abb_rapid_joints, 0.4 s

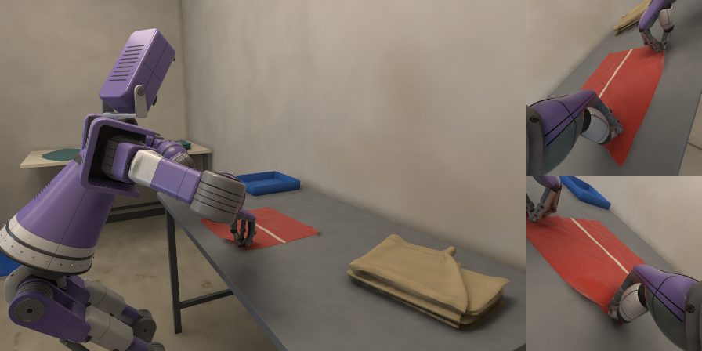R joints 103 66 -98 140 31 -63 69, 405 -150 815, 0 0 -100, 94 33 0, 0, tips 13 40 124, 17 50 125, 3 49 125, -12 47 122. L joints 109 60 -101 141 39 -62 62, 389 112 825, -4 3 -100, -86 51 5, 0, tips 14 -50 121, 23 -48 125, 3 -47 124, -13 -51 121. Torso joints 360. Base. Camera -15 -1122 1273, 45 87 -22, 89 -46 -1
T_ROB_R: MoveAbsJ [103.2,66.4,-98.3,140.2,31.4,-62.5,68.6], vmax, fine, tool0;
T_ROB_R: g_MoveTo 0.0;
T_ROB_R: Set_thumb [12.7,39.5,124.1];
T_ROB_R: Set_index [17.1,49.5,125.1];
T_ROB_R: Set_middle [3.0,48.8,125.1];
T_ROB_R: Set_ring [-12.2,47.1,122.0];
T_ROB_L: MoveAbsJ [108.8,60.4,-101.0,140.8,38.6,-62.3,61.8], vmax, fine, tool0;
T_ROB_L: g_MoveTo 0.0;
T_ROB_L: Set_thumb [13.9,-50.0,120.8];
T_ROB_L: Set_index [22.6,-48.5,124.9];
T_ROB_L: Set_middle [3.4,-46.9,124.0];
T_ROB_L: Set_ring [-12.6,-50.9,121.4];
Set_torso [360.2];
Set_base [0.0,0.0,0.0];

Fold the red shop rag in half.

T_ROB_R: MoveAbsJ [102.9,66.3,-98.5,140.0,31.0,-62.4,68.6], vmax, fine, tool0;
T_ROB_R: Set_thumb [17.0,60.2,115.9];
T_ROB_R: Set_index [19.4,36.2,119.8];
T_ROB_R: Set_middle [4.1,43.2,122.3];
T_ROB_R: Set_ring [-12.2,47.4,122.0];
T_ROB_L: MoveAbsJ [108.6,61.1,-100.8,140.7,37.8,-61.3,61.5], vmax, fine, tool0;
T_ROB_L: g_MoveTo 41.2;
T_ROB_L: Set_thumb [12.0,-16.5,122.4];
T_ROB_L: Set_index [25.1,-74.9,128.6];
T_ROB_L: Set_middle [1.6,-75.1,127.4];
T_ROB_L: Set_ring [-13.2,-74.1,121.9];
Set_base [0.1,0.0,0.0];
